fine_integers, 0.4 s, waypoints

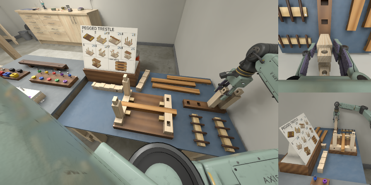R 783 -191 158, 0 0 -100, 94 35 0, 51. Base. Head 31 49. Camera 223 41 575, 56 34 -75, 52 -85 0
78344,-19062,15755,-17840,-25823,19,5133,0,0,0,5480,8492

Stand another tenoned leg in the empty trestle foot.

78373,-19122,13282,-17856,-25823,4,2832,-10,9,0,5471,8492
